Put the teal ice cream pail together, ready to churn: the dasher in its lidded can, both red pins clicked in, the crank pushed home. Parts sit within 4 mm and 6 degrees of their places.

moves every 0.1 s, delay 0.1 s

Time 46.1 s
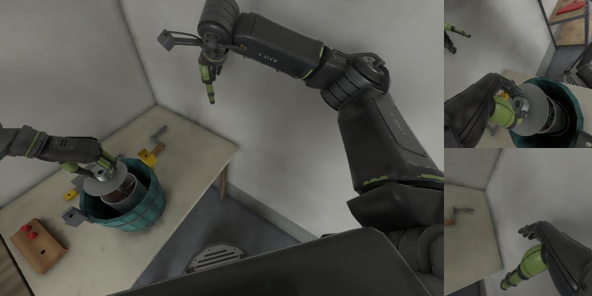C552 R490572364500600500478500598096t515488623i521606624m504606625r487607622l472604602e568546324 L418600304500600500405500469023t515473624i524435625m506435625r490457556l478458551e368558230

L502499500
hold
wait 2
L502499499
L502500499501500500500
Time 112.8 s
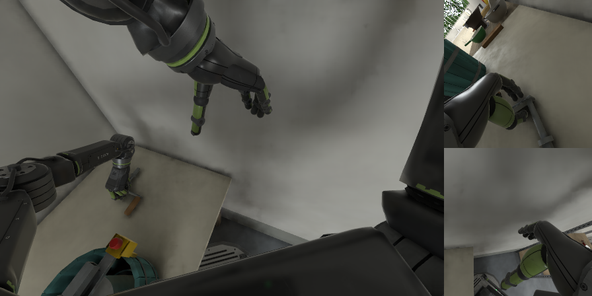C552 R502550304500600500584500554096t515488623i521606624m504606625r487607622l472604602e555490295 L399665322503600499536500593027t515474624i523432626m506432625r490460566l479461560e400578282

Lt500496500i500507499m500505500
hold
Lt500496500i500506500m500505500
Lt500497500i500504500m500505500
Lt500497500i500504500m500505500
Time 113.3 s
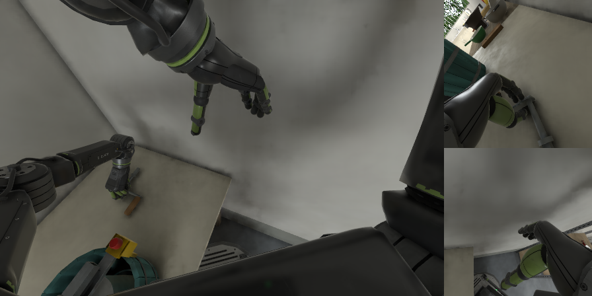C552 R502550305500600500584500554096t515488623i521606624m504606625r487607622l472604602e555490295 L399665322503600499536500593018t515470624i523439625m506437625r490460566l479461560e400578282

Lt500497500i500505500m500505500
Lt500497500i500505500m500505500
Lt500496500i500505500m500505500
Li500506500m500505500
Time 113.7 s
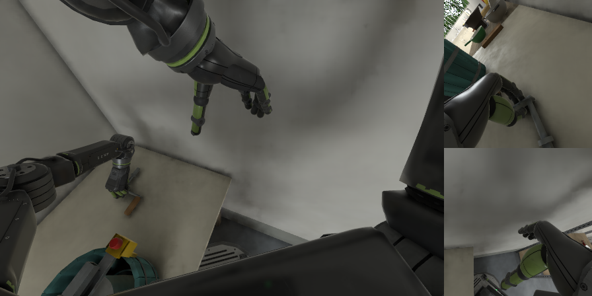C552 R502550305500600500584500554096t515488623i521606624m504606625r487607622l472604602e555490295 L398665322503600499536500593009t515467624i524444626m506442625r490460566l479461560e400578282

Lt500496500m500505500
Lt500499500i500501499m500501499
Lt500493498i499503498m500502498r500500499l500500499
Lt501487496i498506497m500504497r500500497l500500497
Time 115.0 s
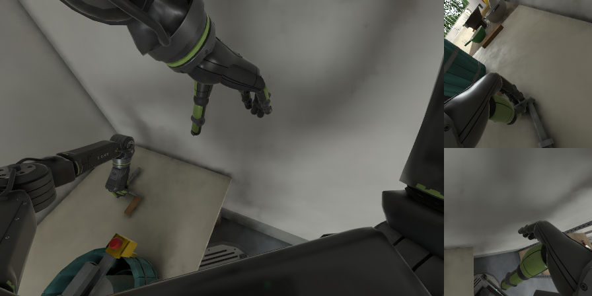C552 R502550305500600500584500554096t515488623i521606624m504606625r487607622l472604602e555490295 L398665322503600499536500593001t515464624i524448626m506447625r490460559l479460553e400578282

L501492499
L502486499500498501500r499499499l500499499
L504480498501495503500
L508477495502490505500
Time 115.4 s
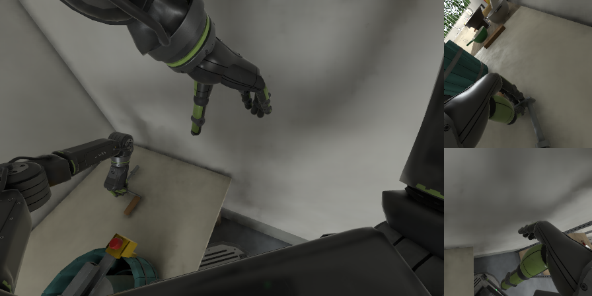C552 R502550304500600500584500554096t515488623i521606624m504606625r487607622l472604602e555490295 L399661322502600499534500594001t515464624i524448626m506447625r490459557l478459552e399576282

L511477493502484508500r500498499
L514478492501481510500
L515480491501479511500
L516481491500477512500
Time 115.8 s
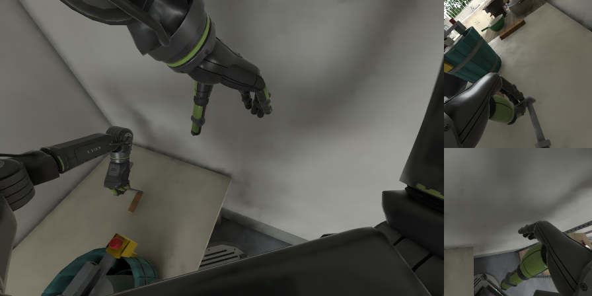C552 R502550305500600500584500554096t515488623i521606624m504606625r487607622l472604602e555490295 L403651319490599501509500600001t515463624i524448626m506447625r490457556l478458551e395571280

L516482491499477512500
L515482491498477512500
L515481492497477512500e503493504
L515481492496477511500e505488508
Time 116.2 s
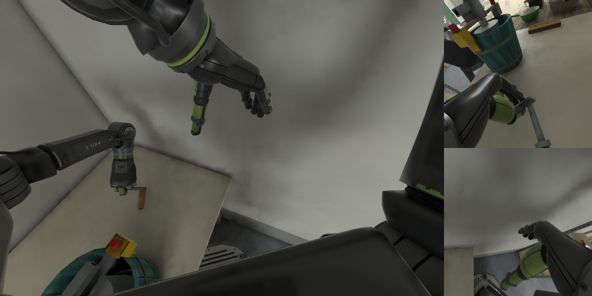C552 R502550305500600500584500554096t515488623i521606624m504606625r487607622l472604602e555490295 L409644315473596492474500597001t515463624i524448626m506447625r490457556l478458551e394569280

L515481492495477511500e505489508
L515482493495477511500
L515482493494477510500
L514481492493477509500e503493505
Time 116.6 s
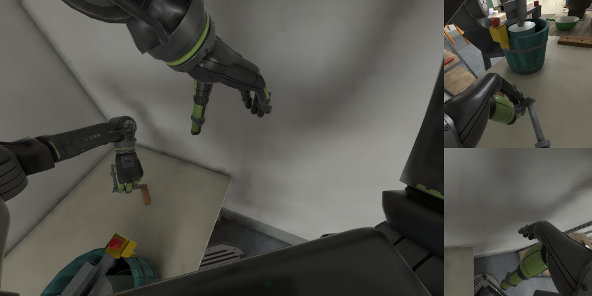C552 R502549305500600500584500554096t515488623i521606624m504606625r487607622l472604602e555490295 L415636311464589474442500581001t515463624i524448626m506447625r490457556l478458551e395565283

L513482492492477508500e502492504
L513482493492477508500e500494501
L513483492491477507500
L512483492491477506500
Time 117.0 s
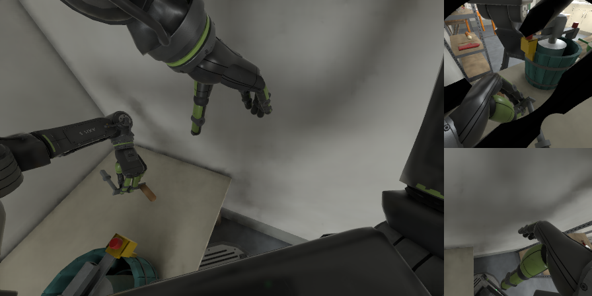C552 R502550305500600500584500554096t515488623i521606624m504606625r487607622l472604602e555490295 L420628307467580451417500556001t515463624i524448626m506447625r490457556l478458551e395562283

L512483492491477505500
L512482492491477504500
L511482492490477503500
L512483492490477502500
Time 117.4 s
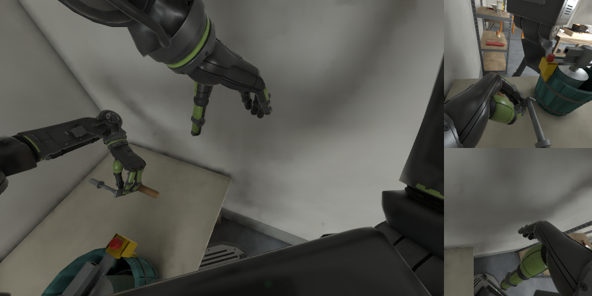C552 R502550304500600500584500554096t515488623i521606624m504606625r487607622l472604602e555490295 L426621303483570431403499524001t515463624i524448626m506447625r490457556l478458551e391561280

L512483491490476501500
L511483490490477500500
L510482490490477498500
L511483490490477497500
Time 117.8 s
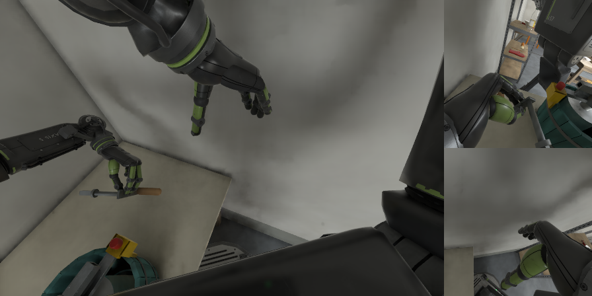C552 R502550305500600500584500554096t515488623i521606624m504606625r487607622l472604602e555490295 L432613299510558419401500488001t515463624i524448626m506447625r490457556l478458551e384560272

L511483490490477496500
L511483490490477495500
L511483489491477494500
L511483488492477493500
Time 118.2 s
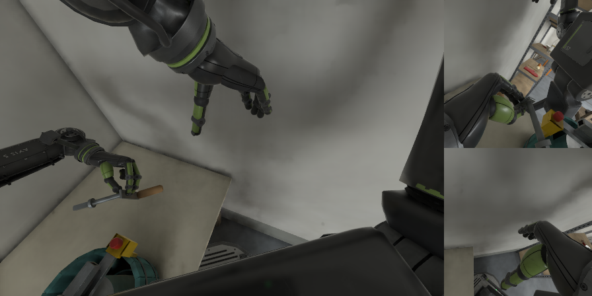C552 R502550305500600500584500554096t515488623i521606624m504606625r487607622l472604602e555490295 L437606295542543420411502454001t515463624i524448626m506447625r490457556l478458551e376560259

L511483488492476492500
L512484488492477491500
L512485488493478491500
L512489488495478490500
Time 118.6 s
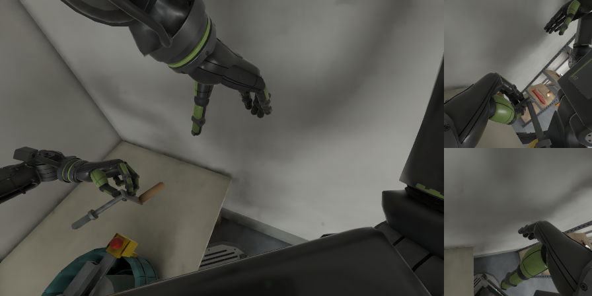C552 R502550305500600500584500554096t515488623i521606624m504606625r487607622l472604602e555490296 L443598291572527436433505426001t515463624i524448626m506447625r490457556l478458551e369559241

L511495488496479490500
L509505490497482491500
L507516493498487494500
L505520495499493496500
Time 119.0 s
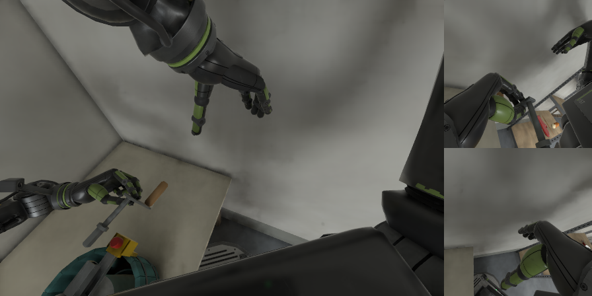C552 R502550305500600500584500554096t515488623i521606624m504606625r487607622l472604602e555490296 L447598287590512459458508410001t515463624i524448626m506447625r490457556l478458551e367560226

L503518498
L501511499
L501504499
hold
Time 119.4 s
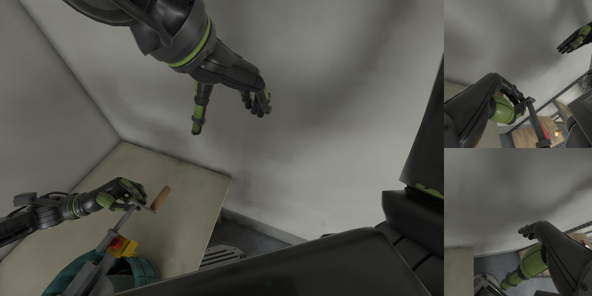C552 R502550305500600500584500554096t515488623i521606624m504606625r487607622l472604602e555490296 L448605287592509462461508408001t515463624i524448626m506447625r490457556l478458551e368562226

hold
hold
L501499499499499500500
L500500498498498501500
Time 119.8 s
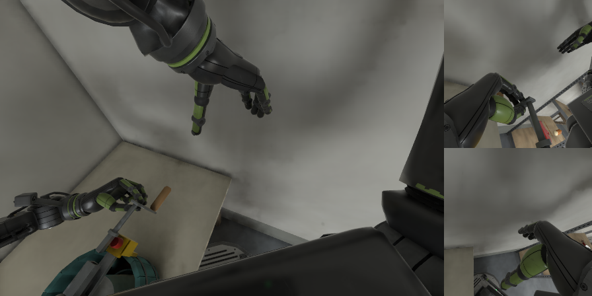C552 R502550305500600500584500554096t515488623i521606624m504606625r487607622l472604602e555490296 L448605287592510462461508408001t515463624i524448626m506447625r490457556l478458551e368563227

L499502495497497501500
L499503493496496501500
L499503493495495502500t503485495l500500499
L499503494495495502500
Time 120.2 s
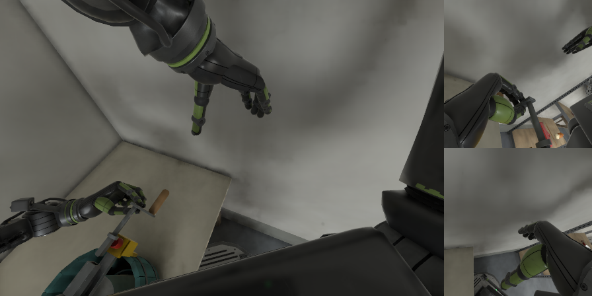C552 R502550305500600500584500554096t515488623i521606624m504606625r487607622l472604602e555490296 L447607285594509467466502406001t515463624i524448626m506447625r490457556l478458551e368562223

L499502495496496501500
L500501497
L500500499499499501500
L501499499
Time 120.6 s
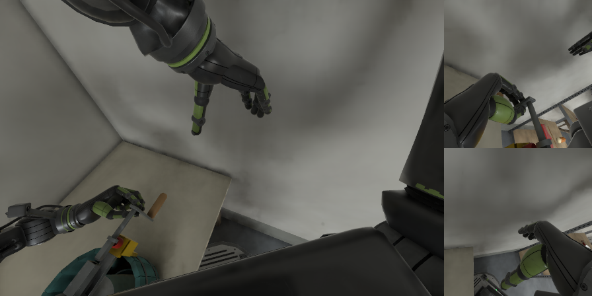C552 R502550305500600500584500554096t515488623i521606624m504606625r487607622l472604602e555490296 L446608284595509471471497404001t515463624i524448626m506447625r490457556l478458551e368560220

hold
hold
L501499499
L500499498501501500500
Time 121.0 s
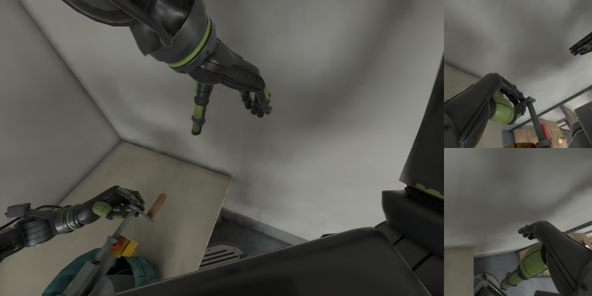C552 R502550305500600500584500554096t515488623i521606624m504606625r487607622l472604602e555490296 L446608284595509471471497404001t515463624i524448626m506447625r490457556l478458551e368560219

L499499496
L499499495
L499499494
L499499494
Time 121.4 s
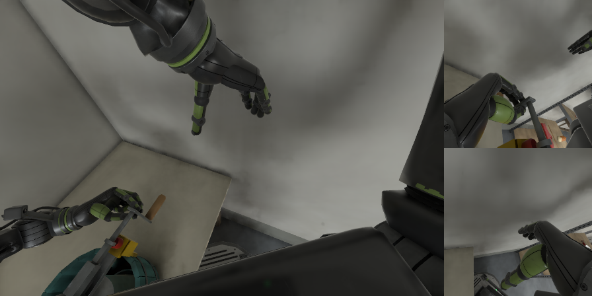C552 R502550305500600500584500554096t515488623i521606624m504606625r487607622l472604602e555490296 L445608282595509470470497405001t515463624i524448626m506447625r490457556l478458551e368560219

L500499494
L500499494
L499499495
L499499495
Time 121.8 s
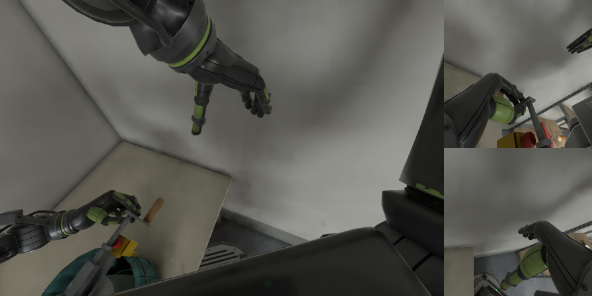C552 R502550305500600500584500554096t515488623i521606624m504606625r487607622l472604602e555490296 L444608280595509470470497405001t515463624i524448626m506447625r490457556l478458551e368559217

L499499495
L500498494
L500498494
L499499494
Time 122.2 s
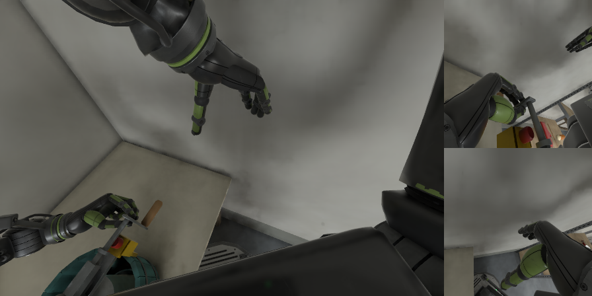C552 R502550305500600500584500554096t515488623i521606624m504606625r487607622l472604602e555490296 L444608278595509470470497405001t515463624i524448626m506447625r490457556l478458551e368559215

L499499495
L499499495
L499498495
L499498494
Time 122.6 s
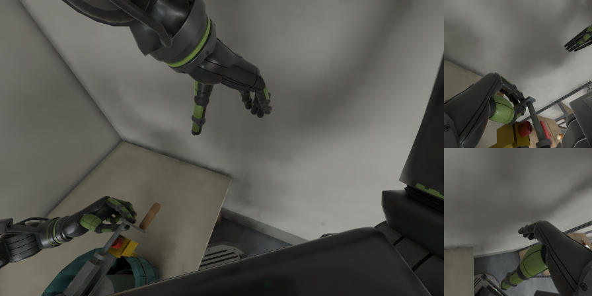C552 R502550305500600500584500554096t515488623i521606624m504606625r487607622l472604602e555490296 L443608276595509470470497405001t515463624i524448626m506447625r490457556l478458551e368558213

L500499494
L500499495
L499499495
L499499494
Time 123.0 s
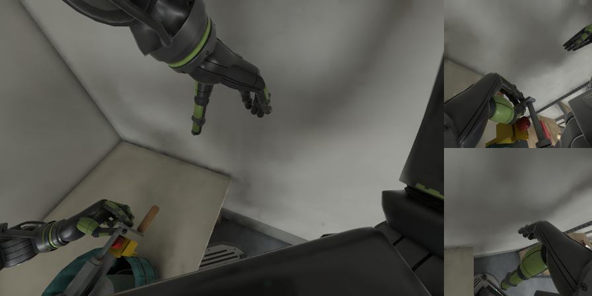C552 R502550305500600500584500554096t515488623i521606624m504606625r487607622l472604602e555490296 L442608274595509470470497405001t515463624i524448626m506447625r490457556l478458551e368557211

L500499494i497510496
hold
hold
L501499498
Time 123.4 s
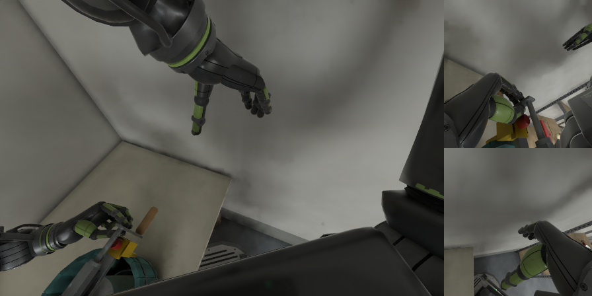C552 R502550305500600500584500554096t515488623i521606624m504606625r487607622l472604602e555490295 L441608273595509471471497404001t515462624i523446626m506446626r490457556l478458551e368556210

hold
hold
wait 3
L502498500
L503498502
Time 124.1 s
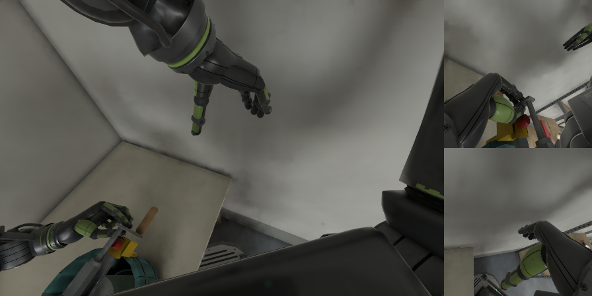C552 R502550305500600500584500554096t515488623i521606624m504606625r487607622l472604602e555490296 L441608273595509470471497404001t515462624i523446626m506446626r490457556l478458551e368557210

hold
hold
hold
hold
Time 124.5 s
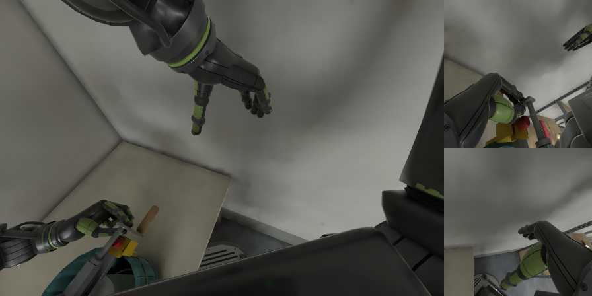C552 R502550305500600500584500554096t515488623i521606624m504606625r487607622l472604602e555490296 L442608274595509470470497405001t515463624i523447626m506446625r490457556l478458551e368557211

L501499500
hold
L502499500
hold
hold
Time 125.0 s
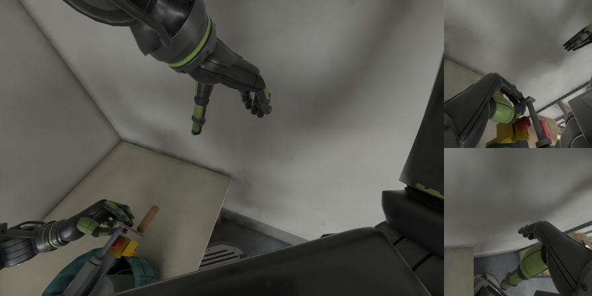C552 R502550305500600500584500554096t515488623i521606624m504606625r487607622l472604602e555490296 L442608274595509470470497405001t515463624i523447626m506446625r490457556l478458551e368557212

L501499499
hold
L500499498
hold
L500499498
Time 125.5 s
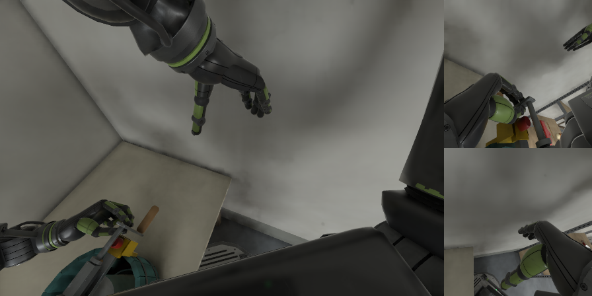C552 R502550305500600500584500554096t515488623i521606624m504606625r487607622l472604602e555490296 L442608274595509470470497405001t515463624i523447626m506446625r490457556l478458551e368557211

L500499498
hold
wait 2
Lt501493498i499505498m500504498
Lt500499500i500501500m500501500
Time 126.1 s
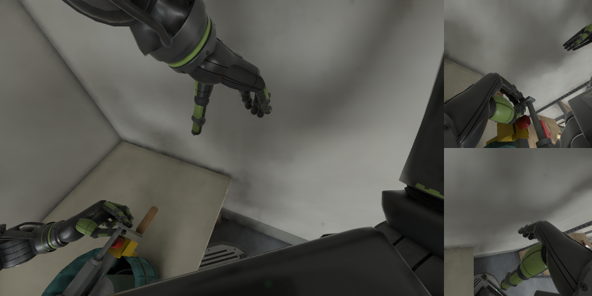C552 R502550305500600500584500554096t515488623i521606624m504606625r487607622l472604602e555490296 L441608274595509470470497405001t515463624i523447626m506446625r490457556l478458551e368557211

Lt500502500i500498500m500498500
Lt500504500i500496500m500495500
Lt500505500i500490500m500492500r500501502l500501501
Lt500505500i500492500m500494500r500500504l501502505
